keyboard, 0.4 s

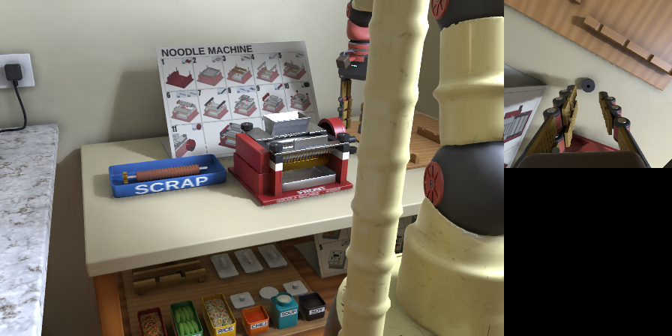R 264 349 1145, -1 100 -2, 77 0 -63, 35. Camera 432, 0 38 92, 100 0 0

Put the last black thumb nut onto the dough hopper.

> d4 f20
